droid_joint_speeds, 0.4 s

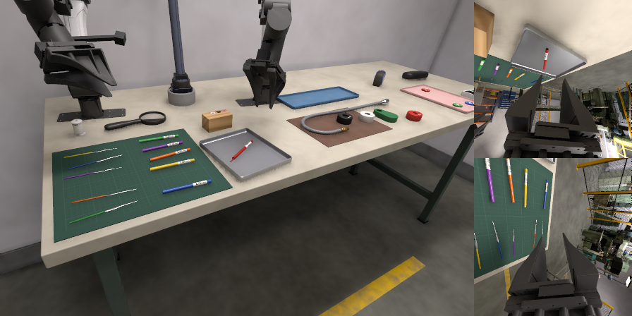R joints -3 -26 128 30 65 63, 367 -210 188, 69 38 -61, 48 39 79, 35. L joints 22 -14 123 37 80 -24, 343 172 110, 44 -36 -82, 73 67 10, 38. Camera 1004 -159 396, -78 31 -54, 33 94 5

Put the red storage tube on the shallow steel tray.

[0.00, 0.00, 0.00, 0.00, 0.00, 0.00, 0.54, -0.01, -0.03, 0.01, 0.02, -0.01, -0.01, 0.45]
